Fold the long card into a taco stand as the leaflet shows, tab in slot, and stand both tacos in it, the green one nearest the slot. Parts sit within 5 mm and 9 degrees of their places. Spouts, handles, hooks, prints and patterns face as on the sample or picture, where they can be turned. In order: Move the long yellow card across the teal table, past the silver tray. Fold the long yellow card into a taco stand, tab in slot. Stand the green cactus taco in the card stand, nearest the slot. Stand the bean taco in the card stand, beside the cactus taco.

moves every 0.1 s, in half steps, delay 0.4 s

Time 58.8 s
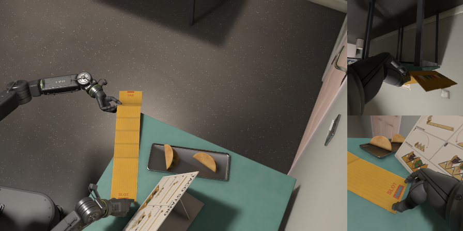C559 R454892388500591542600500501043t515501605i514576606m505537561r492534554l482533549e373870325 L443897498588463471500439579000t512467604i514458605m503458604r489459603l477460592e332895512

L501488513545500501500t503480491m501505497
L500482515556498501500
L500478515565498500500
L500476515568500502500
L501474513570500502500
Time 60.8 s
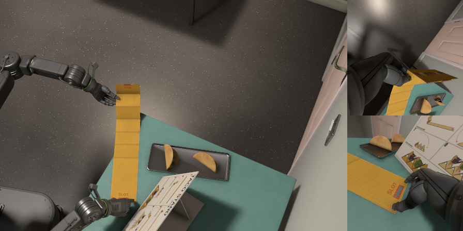C559 R454892388500591541600500501043t514501605i514576606m505537561r492534554l482533549e373870325 L443879494589514456500404471000t513467604i517458605m504459604r489462602l477460592e333861523

L501510440536500502500i501511495
L502508453546500499500
L501504466543500500500
L502502479535500499500
hold
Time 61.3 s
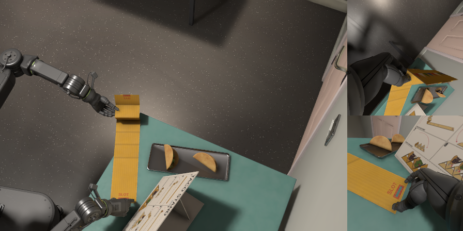C559 R454892388500591541600500501043t514501605i514576606m505537561r492534554l482533549e373870325 L443879481588513455500404473000t513467604i516458605m504459604r489462602l477460592e336855523

L501500498504500501500
L501496509487500501500
L501492520471500501500
L502492533460500499500
L502494548452500500500
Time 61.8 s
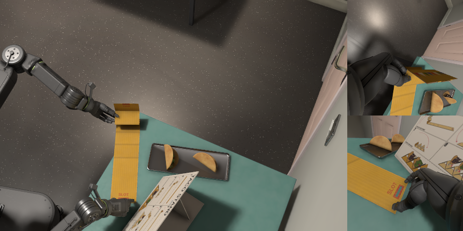C559 R454892388500591542600500501043t515501605i514576606m505537561r492534554l482533549e373870325 L443881475589523460500413450000t513467604i516458605m504458604r489462602l477460592e343845520

L501498556455500499500
L501498556464500498500
L501500546477500499500
L501500535487500499500
L501502524
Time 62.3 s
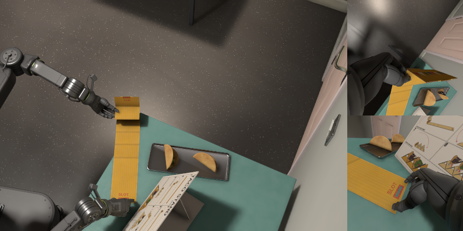C559 R454892388500591542600500501043t515501605i514576606m505537561r492534554l482533549e373870325 L443879481588514455500404472000t513467604i516458605m504458604r489462602l477460592e338852522

hold
hold
Lt500481492i501514494
L501500498
hold
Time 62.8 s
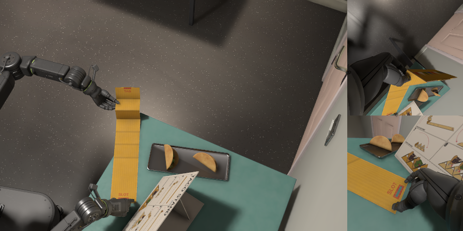C559 R454892388500591542600500501043t515501605i514576606m505537561r492534554l482533549e373870325 L443879490588507454500401485000t513467604i516457605m504458604r489462602l477460592e333861523

hold
Lt500487495i502511495m500503499
Lt500497499i501502499m500501500r500501500
Lt500501500i499499500m500499500r500499500l500499500
Lt500501500i498499500m500498500r500498500l500498500
Lt500501500i499498500m500498500r500497500l500497500
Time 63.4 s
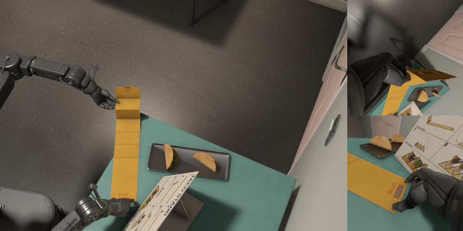C559 R454892388500591542600500501043t515501605i514576606m505537561r492534554l482533549e373870325 L443879490588507454500401485000t512467604i514458605m504458604r489462602l477460592e333862523

Lt500502500i499498500m500497500r500496500l500497500
Lt500507499i499491500m500493500r499491500l500492500
Lt500512500i500489500m500486501r500484500l499484501
Lt500516500i501485500m500484501r500479500l499482500
Li502486500m500490501l499486500
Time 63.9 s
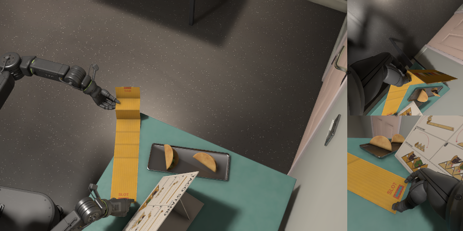C559 R454892388500591542600500501043t515501605i514576606m505537561r492534554l482533549e373870325 L443879490588507454500401485000t513469604i514456605m504456604r489460602l477459592e333862523

Li502490500m499491500r501491500l501491499
Lr501496500l501493499
Li502498500
Lm500499500l500498500
hold
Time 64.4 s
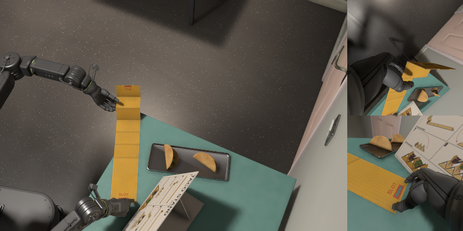C559 R454892388500591542600500501043t515501605i514576606m505537561r492534554l482533549e373870325 L443879490588507454500401485032t513485604i515440605m504439605r489438602l476439592e333862523

hold
L496500499
L483500500e487516501
L467502497493498501500e470542501
L451506498475492503500e456566497
L448510496454484503500
L455516495430476502500
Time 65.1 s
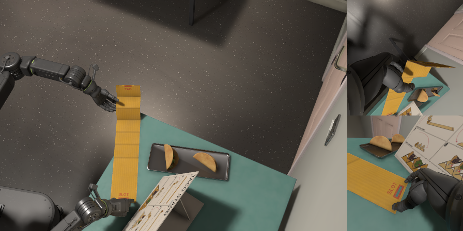C559 R454892388500591542600500501043t515501605i514576606m505537561r492534554l482533549e373870325 L443879490588507454500401485040t513487604i518434605m503434605r490434602l477432592e333862523

L469520492414472504500
L480522490406470508500
L489520489404472513500
L496518490403472517500
L498516488404474519500
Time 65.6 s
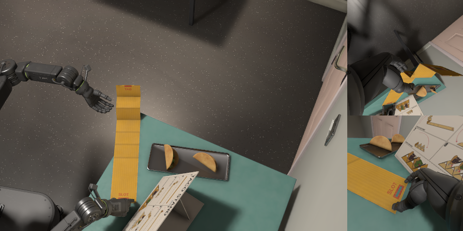C559 R454892388500591542600500501043t515501605i514576606m505537561r492534554l482533549e373870325 L435880490592499460501400507040t513487604i518434605m503434605r490434602l477432592e325875522

L500516489402478523500
L500516489403482528500
L501514492402486529500
L500514494404490530500
L500512494404494530500
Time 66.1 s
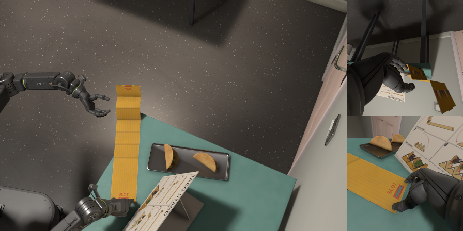C559 R454892388500591542600500501043t515501605i514576606m505537561r492534554l482533549e373870325 L432883489598488486501427569040t513487604i518434605m503434605r490434602l477432592e319889517

L501512496403500532500
L501512496403504532500
L503514499403508532500
L503514499404512530500
L504514501404516528500
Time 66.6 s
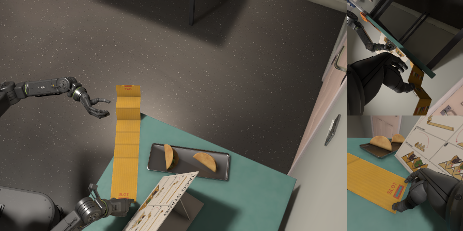C559 R454892388500591542600500501043t515501605i514576606m505537561r492534554l482533549e373870325 L432887488600505500501489599040t513487604i518434605m503434605r490434602l477432592e318898512

L504516501403520526500
L506518500402524523500
L511520500402526519500
L518522499406528514500
L520520499416526509500
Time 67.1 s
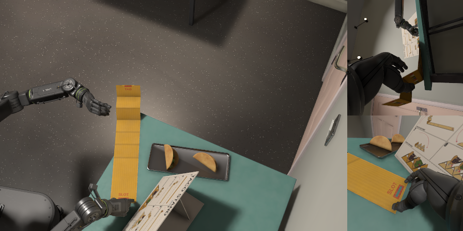C559 R454892388500591542600500501043t515501605i514576606m505537561r492534554l482533549e373870325 L432890488596523483501556583040t513487604i518434605m503434605r490434602l477432592e321907505

L520518497429524506500
L516514498445518504500
L512510496462512504500
L507506499478506502500
hold
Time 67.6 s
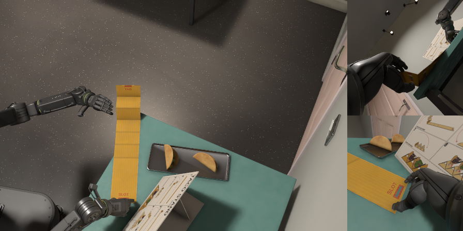C559 R454892388500591542600500501043t515501605i514576606m505537561r492534554l482533549e373870325 L434894487587513452501596528040t513487604i518434605m503434605r490434602l477432592e328915495

hold
hold
L506502500501500503500
L514502502
L526502504
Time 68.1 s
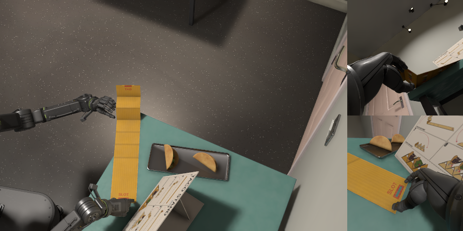C559 R454892388500591542600500501043t515501605i514576606m505537561r492534554l482533549e373870325 L436895487582499443501600500040t513487604i518434605m503434605r490434602l477432592e333918490

L533502503
L536496497
L533490492
L523484481500502500500
L512480475
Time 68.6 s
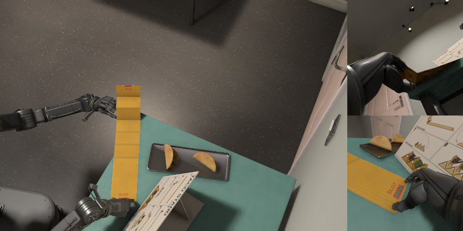C559 R454892388500591542600500501043t515501605i514576606m505537561r492534554l482533549e373870325 L439896487582500443500600500040t513487604i518434605m503434605r490434602l477432592e335917490

L505482465500506500500
L502486462500512500500
L502494462500516500500
L502500462500520500500
L503508467502520501500
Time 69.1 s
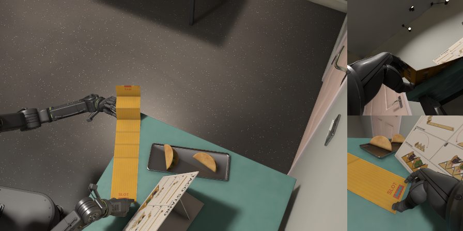C559 R454892388500591542600500501043t515501605i514576606m505537561r492534554l482533549e373870325 L444893484581500442500600500040t513487604i518434605m503434605r490434602l477432592e340916489

L503512471502518501500
L503510477500516500500
L500510483499512502500
L500506489
L500504494
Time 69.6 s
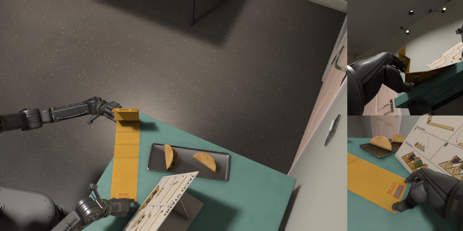C559 R454892388500591542600500501043t515501605i514576606m505537561r492534554l482533549e373870325 L444892477574500433500600500040t513487604i517434605m503434605r490434602l477432592e342915489

hold
hold
hold
L501500496t500498500m500501500r500502500l500501500
L501500492t500495500m500505500r500505500l500504500e501504492
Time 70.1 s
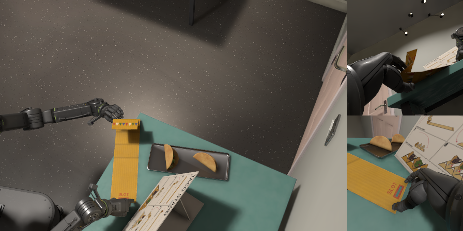C559 R454892388500591542600500501043t515501605i514576606m505537561r492534554l482533549e373870325 L444894474570500428499600500040t513487604i517434605m503434605r490434602l477432592e345914489

L500500489r500505500e502506490
L500500489t500496500m500505500r500505500l500504500
L500500489t500496500m500505500r500505500l500504500
L501500492m500500501r500505500l500504500
L501500492t500496500m500499500r500505500l500504500
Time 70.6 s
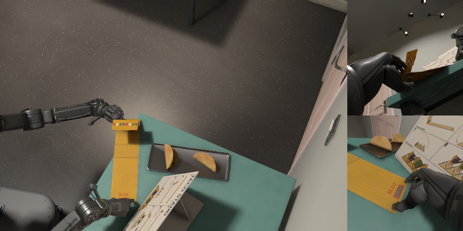C559 R454892388500591542600500501043t515501605i514576606m505537561r492534554l482533549e373870325 L444894474570500428499600500036t513484604i517434605m503437605r490437602l477435592e345914489

Lm500498500r500506500l500505500
Lt500496500r500506500l500505500
Lt500496500r500506500l500505500
Lt500496500r500500499l500505500
Lt500497500l500505500
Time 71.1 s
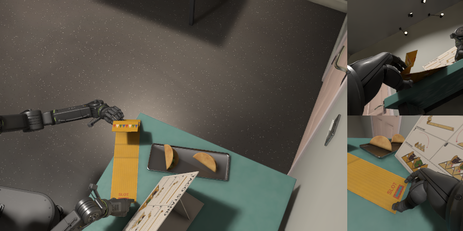C559 R454892388500591542600500501043t515501605i514576606m505537561r492534554l482533549e373870325 L444894472570501428499600500030t513479604i518434605m503440605r490445602l477441592e345915487

Lt500497500r500498500l500505500
Lt500497500l500505500
Lt500496500l500506500
hold
Lt500496500
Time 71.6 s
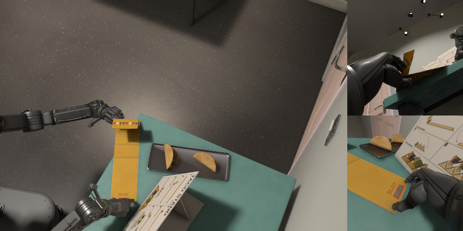C559 R454892388500591542600500501043t515501605i514576606m505537561r492534554l482533549e373870325 L444894472570501428499600500025t513474604i518434605m503439605r490448602l477449592e345915487

hold
Lt500496498i500504499m500502499r500495500l500486500
Lt501490496i500507499m500504499l500485500
Lm500503499
Lt500495498i500503500
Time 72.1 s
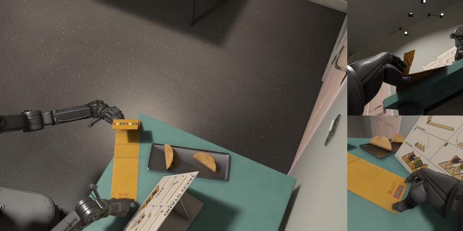C559 R454892388500591542600500501043t515501605i514576606m505537561r492534554l482533549e373870325 L444894472570501428499600500021t513470605i518434605m503439605r489447602l477456592e345915487

Lt500496499i500503500m500503500r500501499l500499500
Lt500495498i500503499m500504499r500502499
Lt500493497i500504499
L500494500
L500486500t501494498i500503500m500504499l500502500
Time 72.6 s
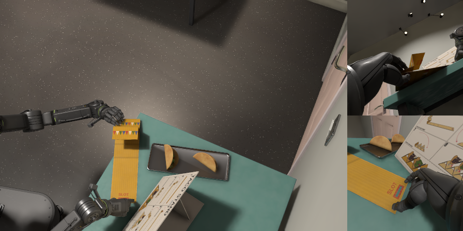C559 R454892388500591542600500501043t515501605i514576606m505537561r492534554l482533549e373870325 L444894472570501428499600500010t513463602i518439605m503442604r489443602l477441592e345915487

L500474500r500501500
L499464497i500502500m500504499
L499450493t501494498i500503500m500505499r500502500l500501500
L500438489t501491496i500504499r500503499
L499434480t501489496i500504499m501505498
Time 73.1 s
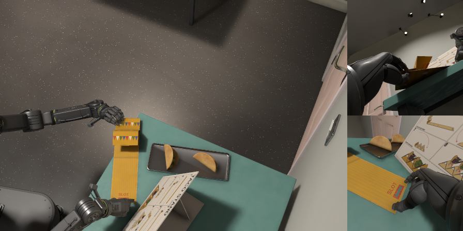C559 R454892388500591542600500501043t515501605i514576606m505537561r492534554l482533549e373870325 L444893471569501428499600500003t513460601i518444604m503445604r489444602l477442592e345915487

L500434472
L500438461i499504499m500506498l500502500
L501440455t502489495i499505499m500507498
L499446448l500502500
L499450444501500498500t502488495m500508497
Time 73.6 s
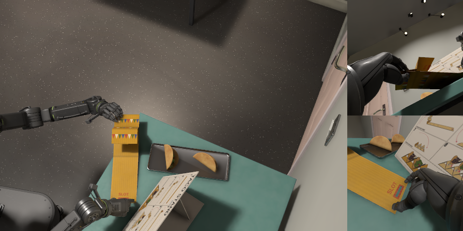C559 R454892388500591542600500501043t515501605i514576606m505537561r492534554l482533549e373870325 L444882470570501428499600500001t513460602i518446604m504445604r489445602l477443592e344913490

L500456451513500499500r501504499l500501500
L500462461532500500500i500505498
L502468475549500500500i500506498l500501500
L501472481560500501500m501508497e510418577
L500474483565500500500r500503499
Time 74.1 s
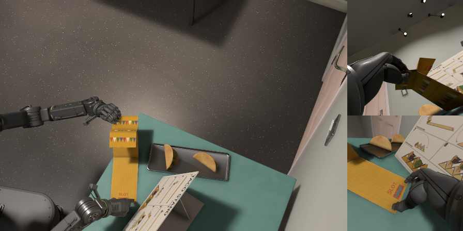C559 R454892388500591542600500501043t515501605i514576606m505537561r492534554l482533549e373870325 L444870460570501428500600501001t512460602i517446604m503446605r489444602l477446592e344912491

L500476483566500501500
L500478483566500501500
L499480482566500501500
L499480480565500500500
L500480478565500500500
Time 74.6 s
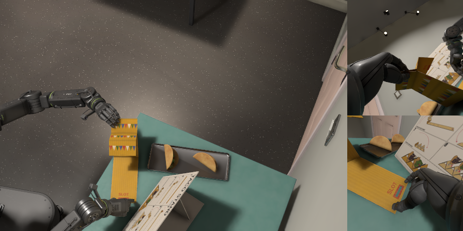C559 R454892388500591542600500501043t515501605i514576606m505537561r492534554l482533549e373870325 L444864455569526433500593537001t513460603i517446604m504446605r490445602l477447592e347900503

L500480472565500500500
L500480463566500501500
L499482450565498500500
L499486437565498500500
L501494429550498499500
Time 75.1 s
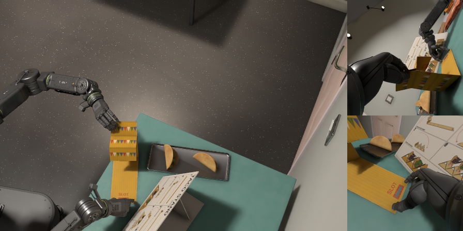C559 R454892388500591542600500501043t515501605i514576606m505537561r492534554l482533549e373870325 L444861451569554452500566575001t513460603i517446604m504447605r490447601l477447592e350877514

L501506429
L501524434507500499500
L501540438493500501500
L502550442485500500500
L502554447480500501500
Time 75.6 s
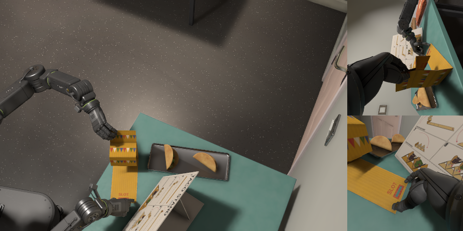C559 R454892388500591542600500501043t515501605i514576606m505537561r492534554l482533549e373870325 L444859441569569479500529596001t513460603i517446604m504447605r490447601l477447592e360866511

L500552451481500499500
L500546457483500500500
L500538468487500501500
L501530477489500500500
L502520486
